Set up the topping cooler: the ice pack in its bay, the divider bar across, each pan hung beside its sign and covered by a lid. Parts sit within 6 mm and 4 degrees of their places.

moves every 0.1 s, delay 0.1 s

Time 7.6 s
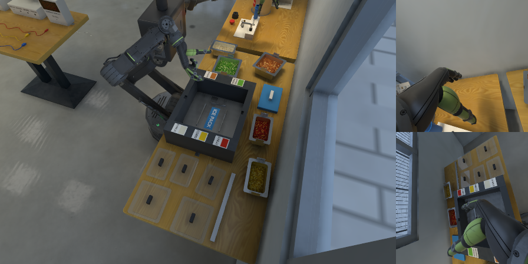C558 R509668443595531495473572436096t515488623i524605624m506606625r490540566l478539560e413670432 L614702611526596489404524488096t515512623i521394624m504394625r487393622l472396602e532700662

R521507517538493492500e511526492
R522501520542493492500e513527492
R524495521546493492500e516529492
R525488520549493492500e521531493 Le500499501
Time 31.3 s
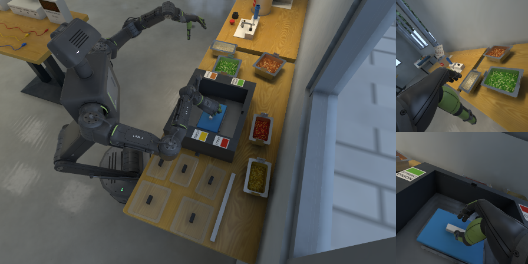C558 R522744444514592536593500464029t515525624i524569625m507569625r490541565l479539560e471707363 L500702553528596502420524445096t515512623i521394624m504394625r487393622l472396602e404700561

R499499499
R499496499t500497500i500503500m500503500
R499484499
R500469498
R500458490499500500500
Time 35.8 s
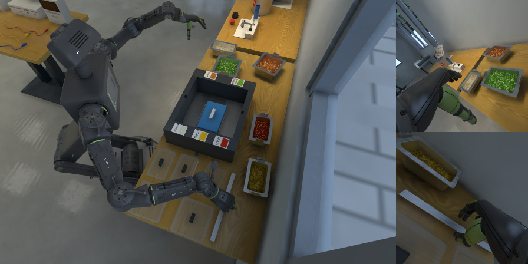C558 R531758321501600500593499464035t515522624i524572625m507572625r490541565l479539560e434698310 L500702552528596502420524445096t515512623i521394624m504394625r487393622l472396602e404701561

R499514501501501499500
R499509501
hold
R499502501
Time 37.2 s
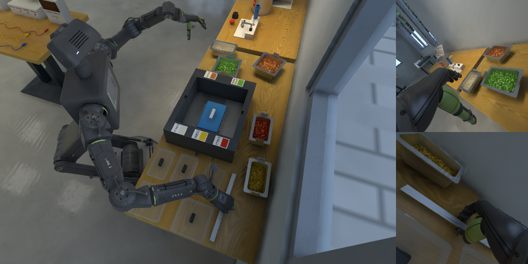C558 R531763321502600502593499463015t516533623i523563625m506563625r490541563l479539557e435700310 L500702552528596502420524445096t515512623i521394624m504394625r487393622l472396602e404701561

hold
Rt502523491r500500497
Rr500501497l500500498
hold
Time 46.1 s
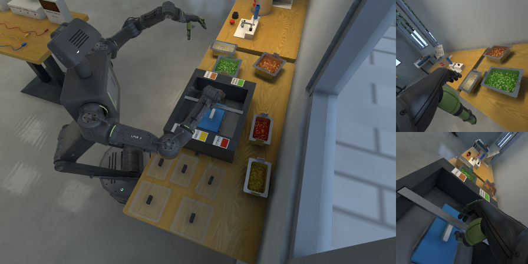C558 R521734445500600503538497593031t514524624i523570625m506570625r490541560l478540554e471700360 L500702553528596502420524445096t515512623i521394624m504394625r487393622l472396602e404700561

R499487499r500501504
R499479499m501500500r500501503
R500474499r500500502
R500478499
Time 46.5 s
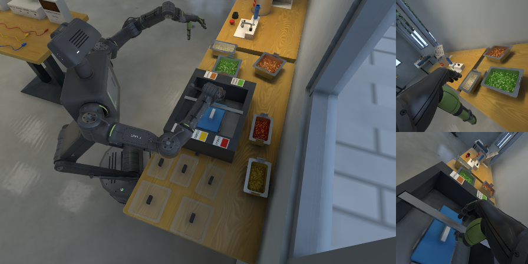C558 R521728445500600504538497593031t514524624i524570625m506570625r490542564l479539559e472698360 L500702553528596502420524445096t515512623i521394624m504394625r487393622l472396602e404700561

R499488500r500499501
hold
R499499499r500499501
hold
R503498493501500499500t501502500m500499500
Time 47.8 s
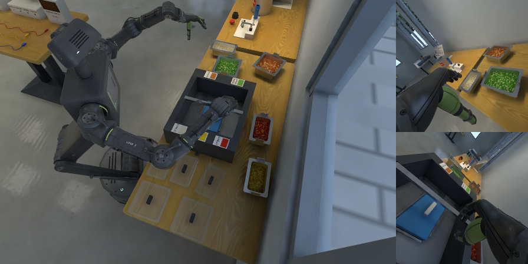C558 R536721420516598510533485593029t515525624i524569625m507569625r490540566l478539560e467697346 L500702553528596502420524445096t515512623i521394624m504394625r487393622l472396602e404700561

R524496456503499492500
R521496461502499493500e497499493
R517497468502498494500e499497496
R512497479501499495500
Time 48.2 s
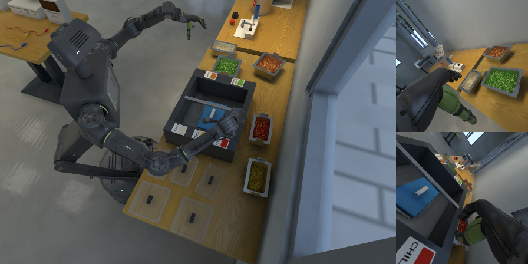C558 R547719402528595514529478593030t515524624i524569625m507569625r490540566l478539560e465699341 L500702553528596502420524445096t515512623i521394624m504394625r487393622l472396602e404700561

R505498490
hold
R499499500500500500500
hold
hold
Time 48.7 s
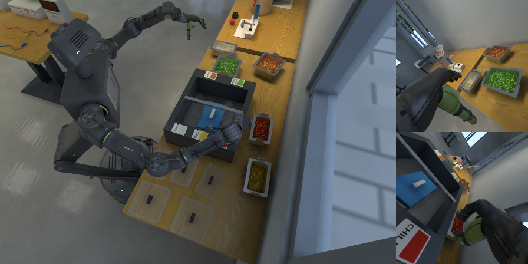C558 R551719396532594515527476593030t515524624i524569625m507569625r490540566l478539560e464698340 L500702553528596502420524445096t515512623i521394624m504394625r487393622l472396602e404700561

hold
hold
R498498500
hold
R499499500
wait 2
B501500500
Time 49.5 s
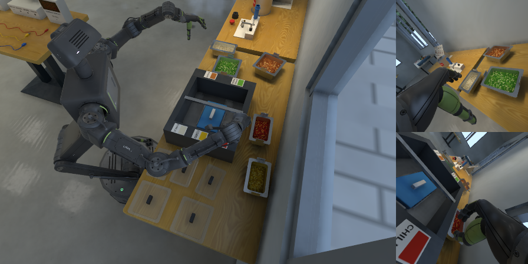C558 R551719397532594515527476593030t515524624i524569625m507569625r490540566l478539560e464698340 L500702553528596502420524445096t515512623i521394624m504394625r487393622l472396602e404700561

B508499500
B520498499
B534496498
B543495498
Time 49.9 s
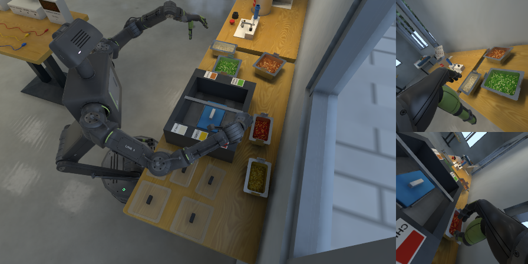C558 R555718397533593515527475593030t515524624i524569625m507569625r490540566l478539560e468698341 L504701553528596502420525445096t515512623i521394624m504394625r487393622l472396602e408700561

B546495498
B543495498
B535496498
B523497499
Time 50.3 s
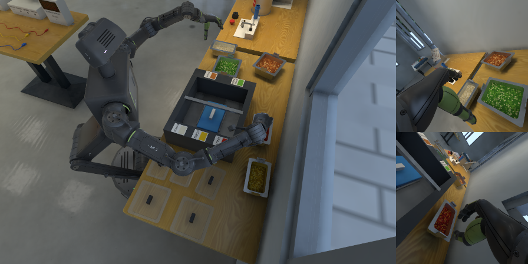C558 R576720397531594515528476593030t515524624i524569625m507569625r490540566l478539560e486698341 L527703553527596502419524446096t515512623i521394624m504394625r487393622l472396602e428701561

hold
hold
hold
hold
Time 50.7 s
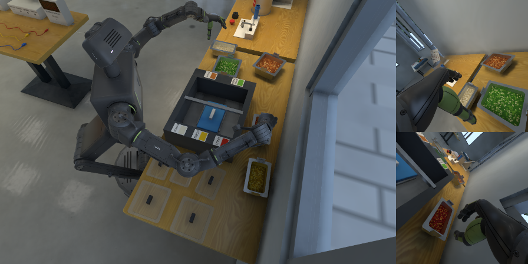C558 R578718396532593515528476593030t515524624i524569625m507569625r490540566l478539560e491698340 L528702552528596502419524446096t515512623i521394624m504394625r487393622l472396602e433700562

hold
hold
hold
hold
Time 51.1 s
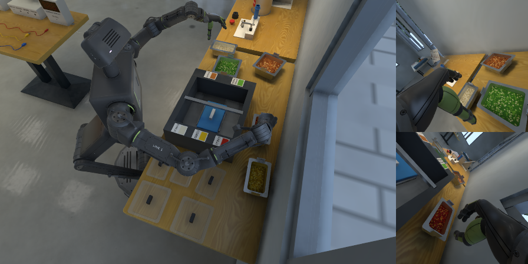C558 R579719396532594515528476593030t515524624i524569625m507569625r490540566l478539560e492698341 L530702553527596502419524446096t515512623i521394624m504394625r487393622l472396602e434700561

hold
hold
R500510500
R500521500
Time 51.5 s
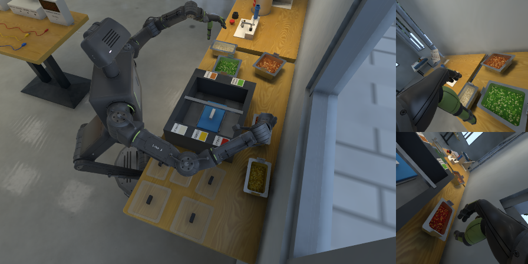C558 R578719396532593515528476593030t515524624i524569625m507569625r490540566l478539560e492698341 L529702553528596502419524446096t515512623i521394624m504394625r487393622l472396602e433700562

R500531500
R499533499
R499532499
R499526500
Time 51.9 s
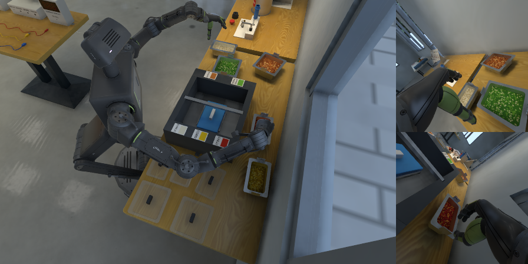C558 R579731396532594515528476593030t515524624i524569625m507569625r490540566l478539560e491704341 L529702553528596502419524446096t515512623i521394624m504394625r487393622l472396602e433700562

R499516500
R499506500
R499500500
hold
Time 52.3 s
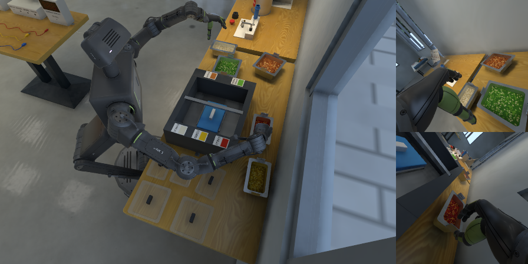C558 R579739396532594515528476593030t515524624i524569625m507569625r490540566l478539560e490708341 L529702553528596502419524446096t515512623i521394624m504394625r487393622l472396602e433700562

hold
R499506499501500500500
R500514500
R500517500502500499500
R500514500
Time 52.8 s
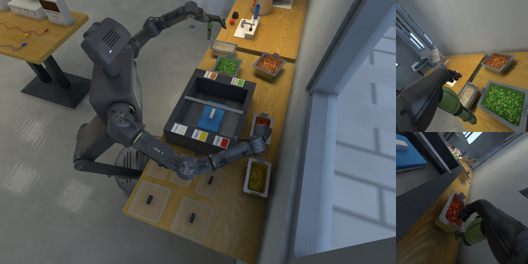C558 R579742396532593516528475593030t515524624i524569625m507569625r490540566l478539560e490710342 L529702553528596502419524446096t515512623i521394624m504394625r487393622l472396602e433700562

R499509499
hold
hold
hold
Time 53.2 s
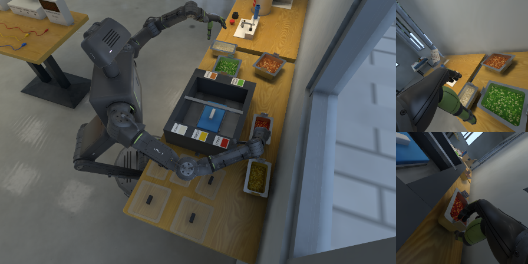C558 R580746397533593517528473592030t515524624i524569625m507569625r490540566l478539560e489712342 L529702553528596502419524446096t515512623i521394624m504394625r487393622l472396602e433700562

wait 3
R500499499
hold
R499499499
hold
hold
Rt501517499i498493500m497492501
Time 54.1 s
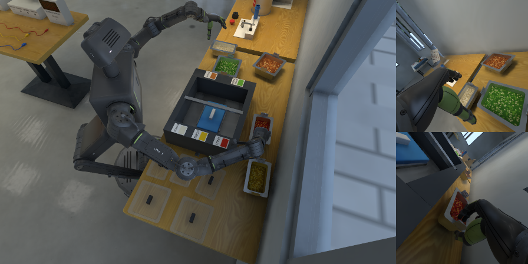C558 R580746396533593517528473592030t515524624i524569625m507569625r490540566l478539560e489712342 L529702553528596502419524446096t515512623i521394624m504394625r487393622l472396602e433700562

Rt502522497i498484495m498485493
Rt502520497i498484495m498485493
Rt502512497i499485494m500485492
Rt502514496i499486492m501486491
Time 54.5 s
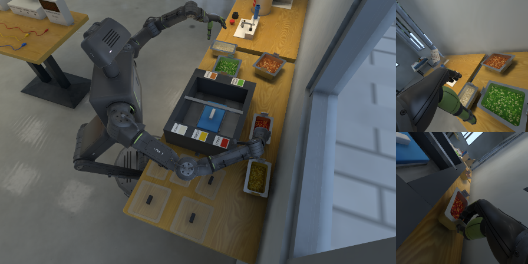C558 R580746396533593517528474592001t517541623i522556622m504557621r490540566l478539560e489712342 L529702553528596502419524446096t515512623i521394624m504394625r487393622l472396602e433700562

Rt502520493i498486492
Rt502526490i498487493m500488491
R499499500501501500500t502530487
hold
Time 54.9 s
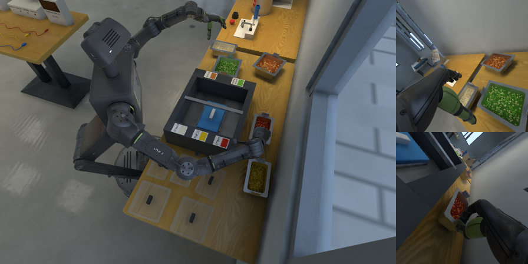C558 R580746396533593517528474592000t517540624i521553621m508554619r490540566l478539560e489712342 L529702553528596502419524446096t515512623i521394624m504394625r487393622l472396602e433700562

Ri499486493m497487492
R499499499
hold
R499498499
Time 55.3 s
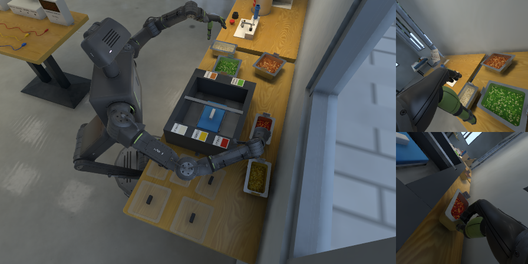C558 R580746397533593517529473592000t516542624i520555621m505555620r490540566l478539560e489712342 L529702553528596502419524446096t515512623i521394624m504394625r487393622l472396602e433700562

R499492499504499498500
R499484498507498497500e498499496
R499476498510497496500e498497495
R499469498511497496500
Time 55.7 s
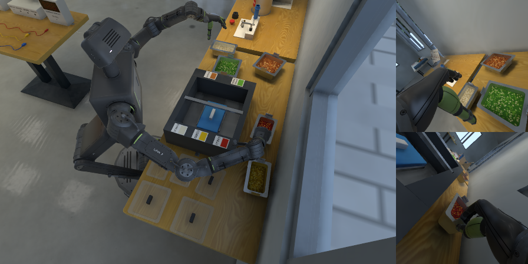C558 R580743396534591523526467591000t516542624i519556622m505555621r490540566l478539560e488712341 L529702553528596502419524446096t515512623i521394624m504394625r487393622l472396602e433700562

R499467499508498497500
R499469500
R499478500
R499489500
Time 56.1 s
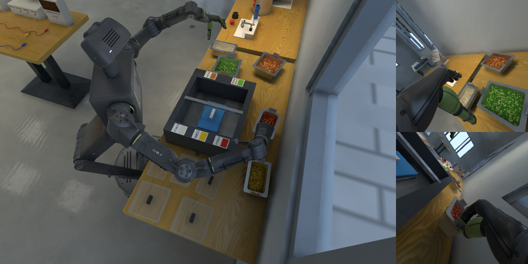C558 R580730396537588531523459588000t517542624i519557622m505556621r490540566l478539560e488710339 L529702553528596502419524446096t515512623i521394624m504394625r487393622l472396602e433700562

R499495500
hold
hold
hold
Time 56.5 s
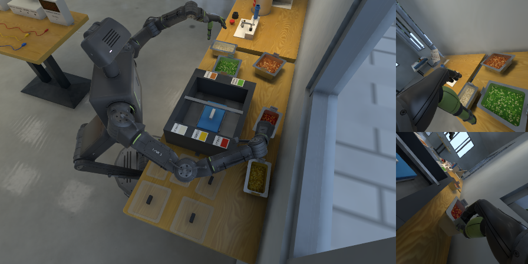C558 R580729396536588531523459588000t517542624i519557622m505556621r490540566l478539560e489709339 L529702553528596502419524446096t515512623i521394624m504394625r487393622l472396602e433700562

R499483499
R497467499
R491455498502500499500
R481454498502499499500
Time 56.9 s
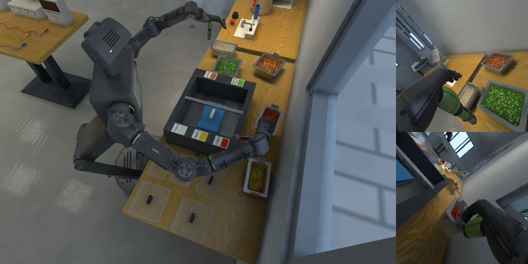C558 R579720396537588531523459588000t517542624i519557622m505556621r490540566l478539560e489706339 L529702553528596502419524446096t515512623i521394624m504394625r487393622l472396602e433700562

R466464496502497498500e486489474
R453477495502496498500
R446488494502496499500
R445493494502496499500
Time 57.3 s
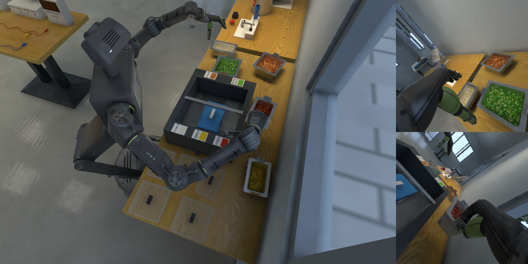C558 R563708395537586534518457589000t517542624i519557622m505556621r490540566l478539560e482702328 L529702553528596502419524446096t515512623i521394624m504394625r487393622l472396602e433700562

R444494494502496498500
R446495495502496499500
R452495496502496499500
R461495497502496499500e473490482
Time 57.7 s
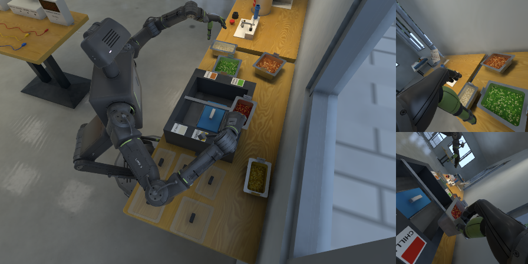C558 R540706393537585537512456589000t517542624i519557622m505556621r490540566l478539560e467701314 L529702552528596502419524446096t515512623i521394624m504394625r487393622l472396602e433700561

R476497498e484491490
R490498499
R497499499
R499498499
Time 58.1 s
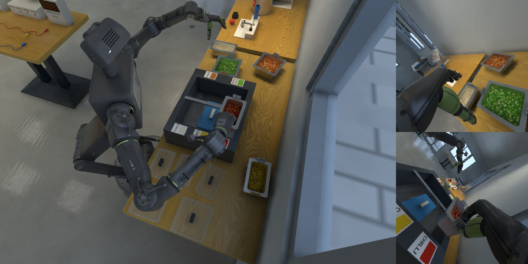C558 R531705392536585538510456589000t517542624i519557622m505556621r490540566l478539560e459698309 L529702553528596502419524446096t515512623i521394624m504394625r487393622l472396602e434700561

hold
hold
R497507499502498499500
R495517499502497498500
